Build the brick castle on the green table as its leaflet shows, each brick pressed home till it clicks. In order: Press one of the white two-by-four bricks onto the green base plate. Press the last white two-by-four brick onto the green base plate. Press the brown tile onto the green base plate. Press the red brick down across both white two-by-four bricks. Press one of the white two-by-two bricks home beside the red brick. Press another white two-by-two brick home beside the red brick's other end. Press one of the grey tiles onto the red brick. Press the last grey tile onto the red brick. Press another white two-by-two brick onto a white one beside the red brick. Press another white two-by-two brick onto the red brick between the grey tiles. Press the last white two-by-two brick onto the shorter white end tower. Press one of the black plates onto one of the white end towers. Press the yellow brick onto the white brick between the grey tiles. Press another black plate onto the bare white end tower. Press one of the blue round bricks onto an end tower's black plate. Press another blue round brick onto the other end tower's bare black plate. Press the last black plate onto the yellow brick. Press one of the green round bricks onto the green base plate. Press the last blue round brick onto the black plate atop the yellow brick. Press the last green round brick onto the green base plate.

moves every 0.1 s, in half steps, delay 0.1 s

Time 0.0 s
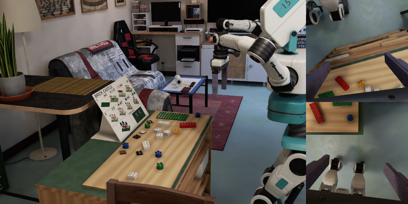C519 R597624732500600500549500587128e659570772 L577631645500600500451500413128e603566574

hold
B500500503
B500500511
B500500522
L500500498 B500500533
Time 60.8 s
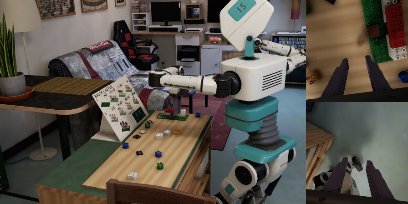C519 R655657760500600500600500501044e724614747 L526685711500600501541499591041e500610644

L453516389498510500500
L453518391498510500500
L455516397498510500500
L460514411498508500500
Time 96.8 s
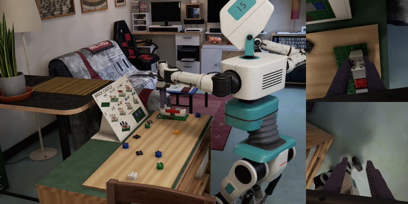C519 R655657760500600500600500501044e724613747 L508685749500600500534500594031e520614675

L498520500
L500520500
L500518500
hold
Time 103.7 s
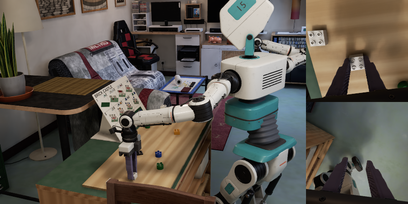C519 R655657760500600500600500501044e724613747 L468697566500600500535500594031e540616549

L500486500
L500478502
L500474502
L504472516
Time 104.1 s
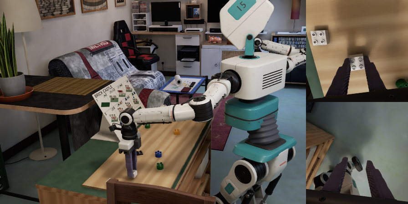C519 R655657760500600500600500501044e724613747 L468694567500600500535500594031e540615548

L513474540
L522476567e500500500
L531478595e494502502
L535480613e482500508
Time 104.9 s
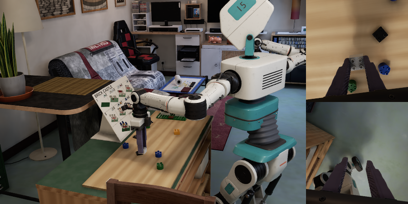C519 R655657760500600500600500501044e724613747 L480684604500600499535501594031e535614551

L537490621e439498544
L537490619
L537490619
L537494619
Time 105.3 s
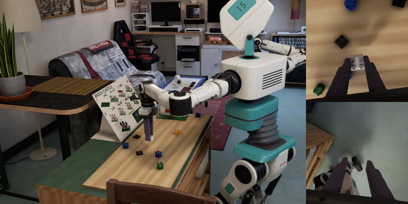C519 R655657760500600500600500501044e724613747 L488681630500600499535501594031e521614561

L537494621502498500500
L537496621
L537496619
Re498500500 L537498619e451492609
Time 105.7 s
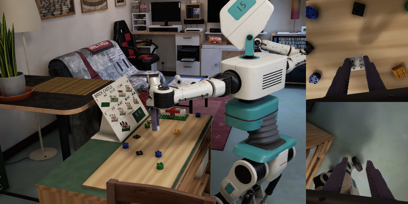C519 R655657760500600500600500501044e724613747 L496680657500600499534501594031e506613580

L537498619
L535498621
L537500621
L537502619
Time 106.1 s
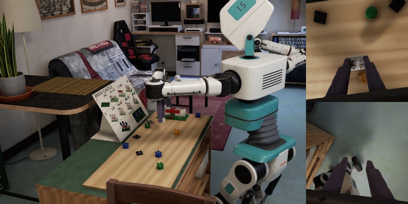C519 R655657760500600500600500501044e724613747 L505680684500600499534501594031e496612606

L537502619
L535502619e513496618
L535504621e525496619
L535506621e535500615
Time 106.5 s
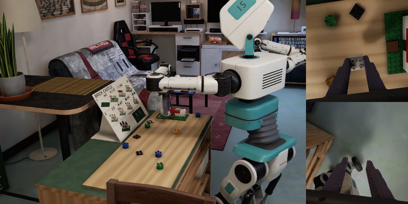C519 R655657760500600500600500501044e724612747 L513680710501600499534501594031e497612634

L535506619
L531502613
L529504601
L522508575
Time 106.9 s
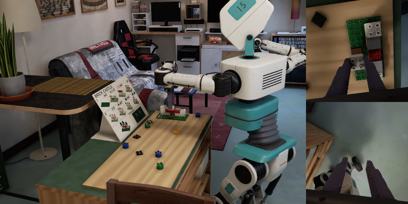C519 R655657760500600500600500501044e724613747 L521682736501600499534501594031e507612660

L511508544
L500506518
hold
L498502500
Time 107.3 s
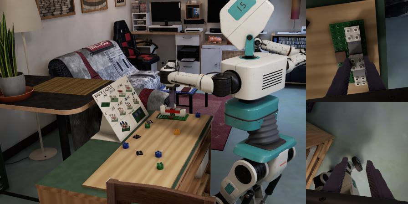C519 R655657760500600500600500501044e724613747 L523683744500600500534500594031e514613670

hold
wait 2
L500502500
L500504500
L500508500
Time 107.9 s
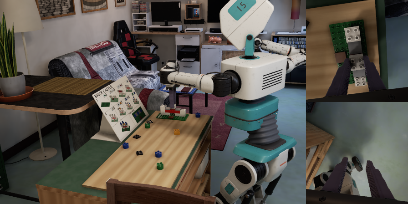C519 R655657760500600500600500501044e724613747 L523683744500600500534500594031e514613670

L500510500
L500508500
L500508500
L500512500
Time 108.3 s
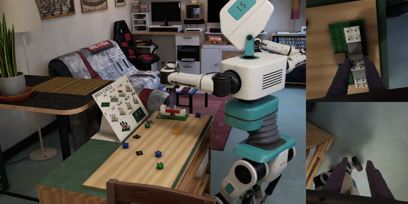C519 R655657760500600500600500501044e724613747 L523685744500600500534500594031e514614670

L500516500
L500520500
L500520500
L500518500
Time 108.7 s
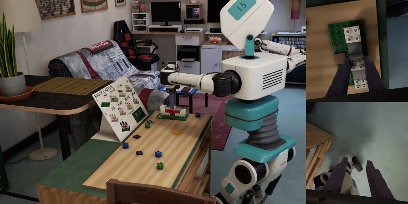C519 R655657760500600500600500501044e724613747 L523686744500600500534500594031e514615670

hold
L500510500
L500504500
hold
hold
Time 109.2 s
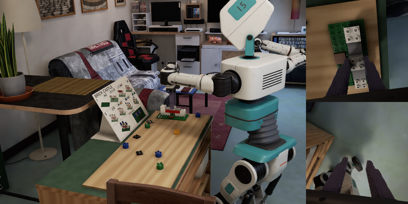C519 R655657760500600500600500501044e724613747 L523686744500600500534500594031e514615670

L500504500500500500514
hold
hold
hold
L500498500
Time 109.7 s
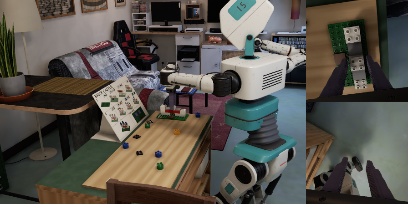C519 R655657760500600500600500501044e724613747 L523686744500600500534500594045e514615670

L500492500
L500484500
L500478500
L498476494
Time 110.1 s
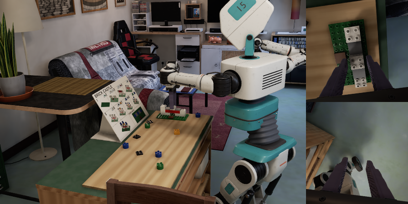C519 R655657760500600500600500501044e724613747 L523684744500600500534500594045e514614669

L489480474
L479482453
L468484427
L461488405
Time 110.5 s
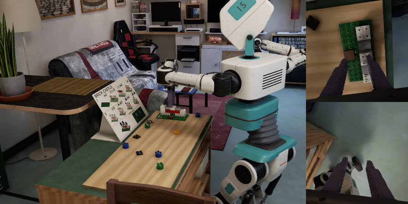C519 R655657760500600500600500501044e724613747 L520679737500600501534500594045e510612664

L457492391498502498500
L455494387
L453496387498502500500
L453498387
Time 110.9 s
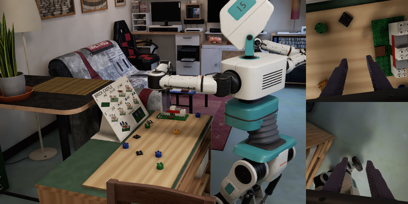C519 R655657760500600500600500501044e724613747 L510678713500600501535499594045e499611642

L455502387498502498500
L455504387498502498500
L455506387e505500390
L455506387498502500500e515496388
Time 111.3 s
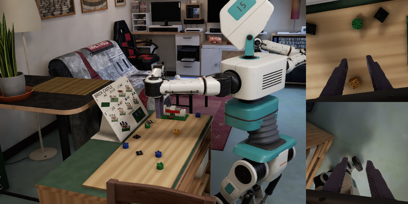C519 R655657760500600500600500501044e724613747 L500678688500600501536499593045e495612616

L453506387
L453508387
L455510389498502500500
L455512389
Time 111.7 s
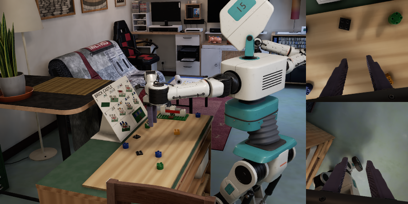C519 R655657760500600500600500501044e724613747 L490680663500600501537499593045e500612591

L455512387
L455512387
L455512389498502500500
L453512389
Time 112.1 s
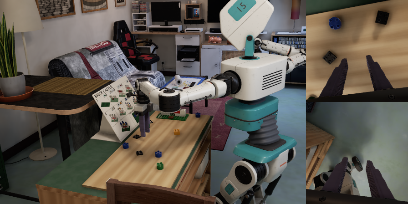C519 R655657760500600500600500501044e724613747 L480682638500600501538500593045e511614572

L453512389
L455512389500502500500
L455514389
L455514389
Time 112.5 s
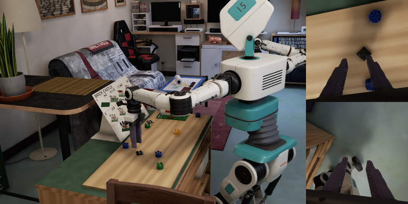C519 R655657760500600500600500501044e724613747 L470685614500600501539499592045e521614561

Re500498500 L455512387498502500500e524504481
L455510387e520506487
L453510389e510504494
L453512389498502502500
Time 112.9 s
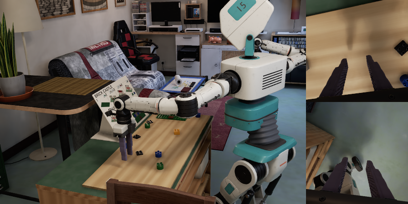C519 R655657760500600500600500501044e724613747 L460688589501600501540499592045e527614556

L453510391
L455508393
L459506403
L466506421498502502500
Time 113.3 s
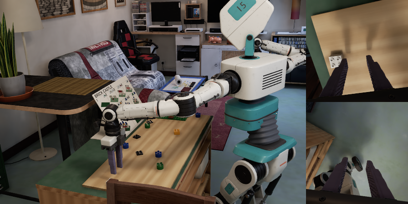C519 R655657760500600500600500501044e724613747 L451690564501600501541499591045e525614558

L477504449
L487502476
L494500492
hold
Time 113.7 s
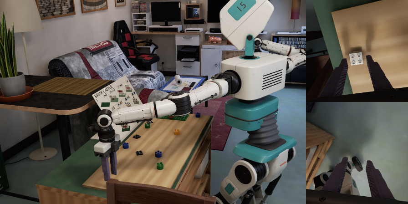C519 R655657760500600500600500501044e724613747 L446690555500600500542500591045e521614561

hold
hold
L500510500
L498518500500502500500
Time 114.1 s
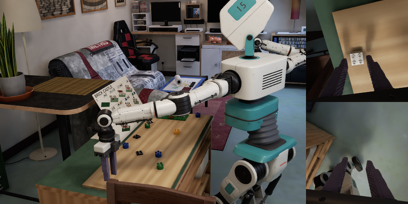C519 R655657760500600500600500501044e724613747 L446691555500600500542500591045e521614561

L498526500
L500528502
L500522502
L500512500
